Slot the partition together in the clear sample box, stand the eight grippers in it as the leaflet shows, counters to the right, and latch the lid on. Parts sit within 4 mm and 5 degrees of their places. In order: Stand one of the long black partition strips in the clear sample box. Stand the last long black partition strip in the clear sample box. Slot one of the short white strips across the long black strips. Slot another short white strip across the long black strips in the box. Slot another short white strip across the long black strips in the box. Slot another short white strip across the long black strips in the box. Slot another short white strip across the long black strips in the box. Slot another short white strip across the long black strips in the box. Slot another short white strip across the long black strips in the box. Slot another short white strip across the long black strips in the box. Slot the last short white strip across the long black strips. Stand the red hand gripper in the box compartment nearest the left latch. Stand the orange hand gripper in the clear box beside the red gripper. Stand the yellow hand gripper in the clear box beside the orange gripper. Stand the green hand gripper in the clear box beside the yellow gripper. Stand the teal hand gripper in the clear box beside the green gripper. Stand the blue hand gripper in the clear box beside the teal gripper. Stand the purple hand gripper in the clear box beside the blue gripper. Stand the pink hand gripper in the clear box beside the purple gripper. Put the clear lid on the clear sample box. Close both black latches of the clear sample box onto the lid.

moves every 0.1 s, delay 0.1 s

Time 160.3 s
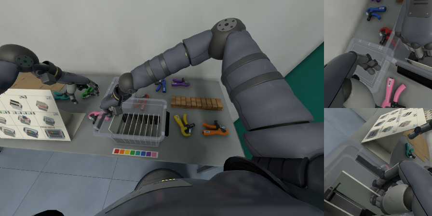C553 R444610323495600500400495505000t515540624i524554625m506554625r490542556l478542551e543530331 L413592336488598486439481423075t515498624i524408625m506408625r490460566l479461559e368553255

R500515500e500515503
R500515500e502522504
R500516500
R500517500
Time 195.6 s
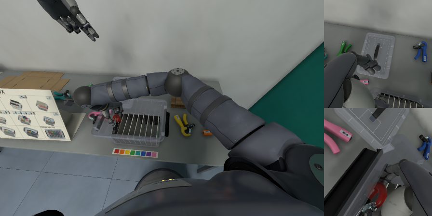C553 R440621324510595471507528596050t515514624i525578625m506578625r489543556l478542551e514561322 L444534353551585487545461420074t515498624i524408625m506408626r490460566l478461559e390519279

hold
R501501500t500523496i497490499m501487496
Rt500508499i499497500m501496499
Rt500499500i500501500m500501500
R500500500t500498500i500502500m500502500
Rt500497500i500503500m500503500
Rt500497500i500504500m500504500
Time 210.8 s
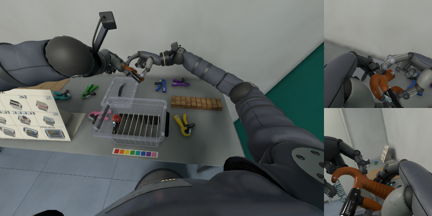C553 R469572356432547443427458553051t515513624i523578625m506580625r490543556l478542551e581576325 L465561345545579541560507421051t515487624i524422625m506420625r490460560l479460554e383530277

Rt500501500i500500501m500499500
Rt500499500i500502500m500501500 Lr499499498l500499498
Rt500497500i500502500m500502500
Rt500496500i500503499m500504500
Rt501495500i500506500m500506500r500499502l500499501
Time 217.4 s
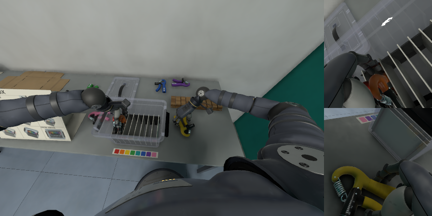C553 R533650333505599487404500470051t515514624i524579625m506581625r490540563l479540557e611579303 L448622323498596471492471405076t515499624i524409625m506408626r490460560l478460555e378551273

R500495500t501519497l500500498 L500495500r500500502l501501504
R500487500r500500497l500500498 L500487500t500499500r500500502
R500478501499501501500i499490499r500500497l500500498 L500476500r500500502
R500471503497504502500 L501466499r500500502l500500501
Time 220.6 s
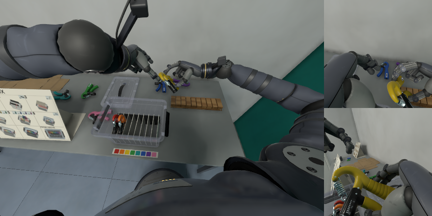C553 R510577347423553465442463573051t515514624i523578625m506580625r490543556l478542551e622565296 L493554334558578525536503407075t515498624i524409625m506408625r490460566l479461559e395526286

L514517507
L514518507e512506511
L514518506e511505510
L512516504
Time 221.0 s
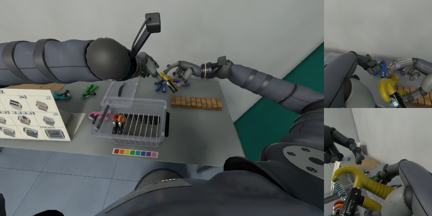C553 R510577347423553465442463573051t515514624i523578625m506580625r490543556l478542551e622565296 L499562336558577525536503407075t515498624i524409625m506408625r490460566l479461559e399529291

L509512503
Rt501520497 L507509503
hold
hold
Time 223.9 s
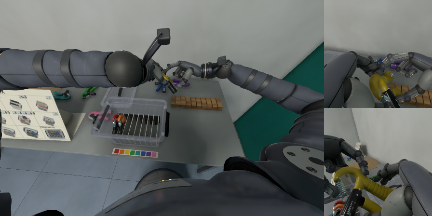C553 R510577347423553465442463573064t515507624i523585626m506586625r490543558l478540552e622565296 L503567338558577525536503407050t515487624i525423626m505420626r490459557l478459552e404532294

Rr500497504l500500502
R504497501r500499504l500500503 L496497498499502501500i497515497r500498499
R511493504r500500504 L489493496498503503500
R519488508500500499500r500500502l500500503 L479488492496505506500
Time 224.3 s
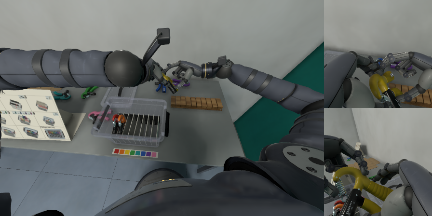C553 R511576347423553465442463573064t515507624i523586626m506586625r490540564l479539557e622564295 L502566337557579523535502406050t515487624i524423626m505420626r490457556l478458551e402531293

R527483511501499498500r500500502 L469483489493508509500
R534487514503497494500 L464482487492510512500
R541499516505494490500 L463484487492511513500e476484474
R544513516506492487500 L464488487491511513500
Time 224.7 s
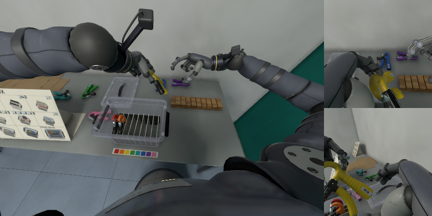C553 R522571352426557465439465571064t515507624i523586626m506586625r490540566l478539559e624561293 L490561333549587511525498403050t515487624i524423626m505420626r490457556l478458551e394526286

R542525513508492485500 L465491488491511513500
R536533509509493485500 L466496488491511513500
R530536505509495486500 L466502488491511513500
R523532502507496489500e503496496 L467510487492512513500
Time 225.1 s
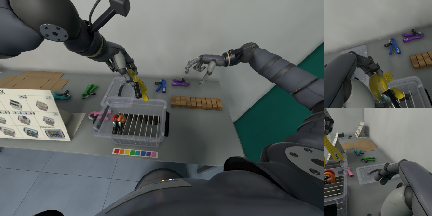C553 R542583358445577466424472559064t515507624i523586626m506586625r490540566l478539559e625560292 L472558326529595490508487401050t515487624i524423626m505420626r490457556l478458551e385523275

R516523501505497493500e502498497 L468517488492512514500
R509512501503499496500e501498499 L473527490492511513500
R503506500e501500498 L481537494492510512500
L488543496494508509500
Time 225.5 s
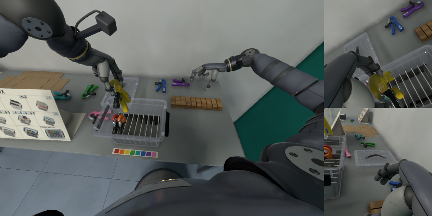C553 R549592359454583469420476555064t515507624i523586626m506586625r490540566l478539559e625559291 L459565322510597477496477403050t515487624i524423626m505420626r490457556l478458551e382526273

L495543498
L499542499e499516503
L500542500
L500536500
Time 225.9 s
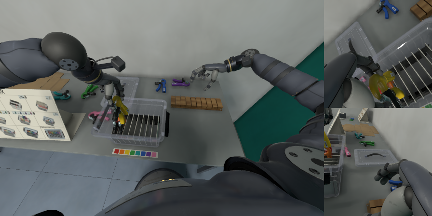C553 R549593359454583469420476555064t515507624i523586626m506586625r490540566l478539559e625560291 L456584320500596471492471405050t515487624i524423626m505420626r490457556l478458551e381533274

L500527500
L500516500500500501500
L501506500
hold
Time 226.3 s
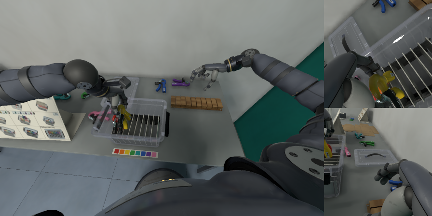C553 R549592358454583469420476555064t515507624i523586626m506586625r490540566l478539559e625560291 L456597320500596471492471405050t515487624i524423626m505420626r490457556l478458551e380539276

hold
hold
Rt500495500i500506500m500505500 L497502498503500499500
L496506497505500499500
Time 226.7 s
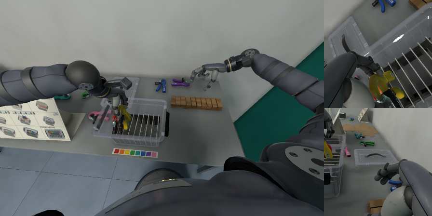C553 R549592359454583469420476555064t515507624i523586626m506586625r490540566l478539559e625560291 L456597320499596471492471405050t515487624i524423626m505420626r490457556l478458551e380539276

L497511497504499499500
Rm500502500 L499515499
L500518501
L500520502e501507502
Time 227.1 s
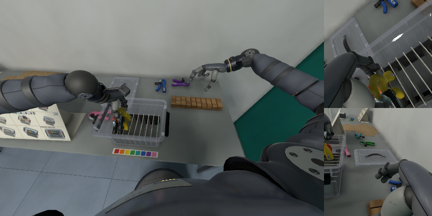C553 R549592359454583469420476555074t515502624i523591626m507591625r490540566l478539559e625560291 L455601320501597476492476403050t515487624i524423626m505420626r490457556l478458551e378542274

L500521503499500500500
L500520504
L501520503499500500500
L501520503
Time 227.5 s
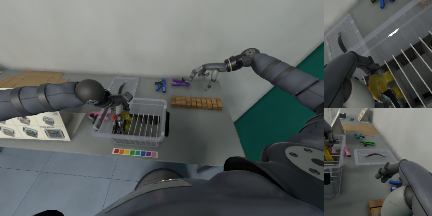C553 R549592359454583469420476555075t515502624i523591626m507592626r490540566l478539559e625560291 L455611321501597475492475403050t515487624i524423626m505420626r490457556l478458551e379547276

L500518503
L500515502
L501512502500500501500
L501511501
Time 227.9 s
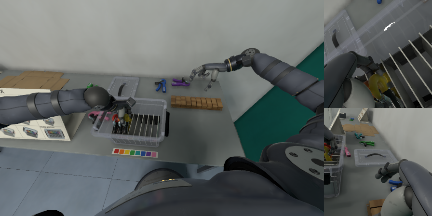C553 R549592359454583469420476555075t515502624i523591626m507592626r490540566l478539559e625560291 L455618322501597474492475404050t515487624i524423626m505420626r490457556l478458551e380550276

hold
hold
L499500499
hold
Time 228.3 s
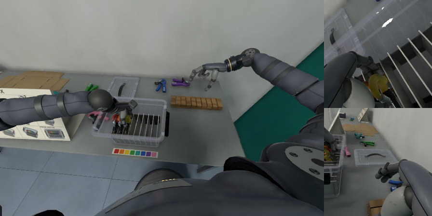C553 R549592359454583469420476555075t515502624i523591626m507592626r490540566l478539559e625560291 L455621322500597474492474404050t515487624i524423626m505420626r490457556l478458551e381552277

Lt501470494m501517495
hold
Lt501485498i498508499m501509498
Lt501500500i500499500m499500500
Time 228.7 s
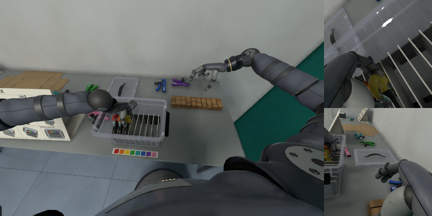C553 R549592359454583469420476555075t515502624i523591626m507592626r490540566l478539559e625560291 L455621322500597474492474404051t514487624i524423626m505420626r490457556l478458551e381552277

Lt501501500i500498500m500498500
Lt500502500i500497500m500497500
Lt500503500i500496500m500496500
Lt500507500i500492500m501492500r500501502l500501501
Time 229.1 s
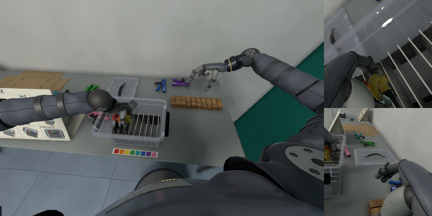C553 R549592359454583469420476555075t515502624i523591626m507592626r490540566l478539559e625560291 L455621322500597474492474404056t515490624i524420626m505417626r490457556l478458551e381552277

Lt500510500i499487500m501487500r500504504l501503503
Lt500507500i499491500m501491500r500501505l501502505
Lm501497500r500501503
Lr500499505
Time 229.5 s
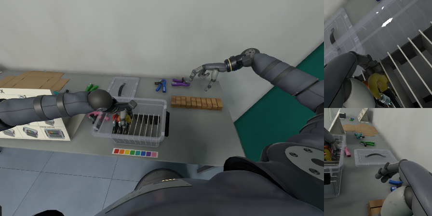C553 R549592359454583469420476555075t515502624i523591626m507592626r490540566l478539559e625560291 L455621322500597474492474404076t515498625i524409626m506406626r490459559l479461554e381552277

R500495501500500499500 L500496500m500502500l500499503
R499486502501499497500 L500488500
R496475504502498495500 L500478500r500500502l500500503e499486500
R494466506503497493500e496494507 L500468500e499480499
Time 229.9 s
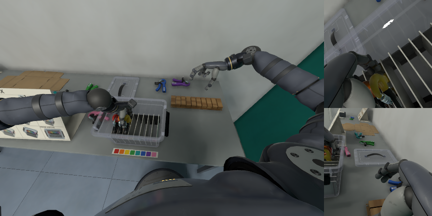C553 R548589359456584470419477554075t515502624i523591626m507592626r490540566l478539559e625559292 L455619322500597474492474404076t515499624i524408626m506408626r490458564l478460557e380551277

R495466506503497493500e491493515 L501461501500500499500r500501501e499479497
R496474505502497494500 L503458501501499498500r500501501e498480496
R498484503 L508456503503495496500e500481498
L514457505506491492500e500485498
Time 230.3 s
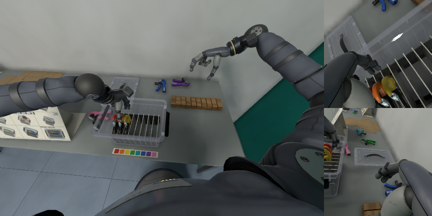C553 R547577362466589471415483550075t515502624i523591626m507592626r490540566l478539559e622556298 L456603323502597475493475403076t515499624i524408626m506408626r490459565l478461559e380542276

L519460507507490489500e502488500
R500500500 L520464507508489489500e503490502
L520469507508488489500e505491504
L521472507508488488500
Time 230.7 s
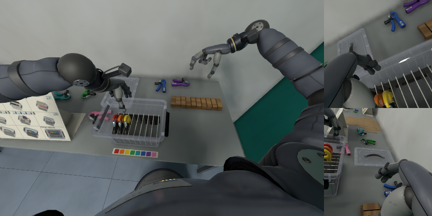C553 R547575362466590471415484550075t515502624i523591626m507592626r490540566l478539559e621556299 L464586326518597487504486401076t515499624i524408626m506408626r490460566l478460559e381537276

L523474507508489488500
L525476506508489489500
L526478506508488489500
L527479507508488489500
